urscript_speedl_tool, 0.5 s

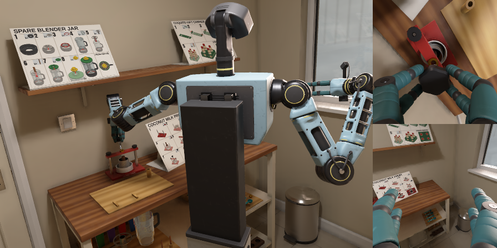R 539 247 1170, -23 20 95, 97 9 22, 112, tips 19 -66 131, 19 66 131, -19 66 131, -19 -66 131. L -419 517 1541, 0 100 -1, 4 -1 -100, 33, tips 19 24 131, 19 -25 131, -19 -26 131, -19 26 131. Base. Camera 1588, -2 29 96, 100 8 0

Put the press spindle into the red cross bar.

speedl(in_tool([0.000, 0.000, 0.001, 0.00, 0.00, 0.00]), a=5) # right
rq_move(0) # right
set_thumb([0.000, 0.000, 0.000]) # right
set_index([0.000, 0.000, 0.000]) # right
set_middle([0.000, 0.000, 0.000]) # right
set_ring([0.000, 0.000, 0.000]) # right
speedl(in_tool([0.002, 0.000, 0.003, 0.00, -0.01, -0.01]), a=5) # left
rq_move(213) # left
set_thumb([0.000, 0.000, 0.000]) # left
set_index([0.000, 0.000, 0.000]) # left
set_middle([0.000, 0.000, 0.000]) # left
set_ring([0.000, 0.000, 0.000]) # left
set_base([0.000, 0.000, 0.000])
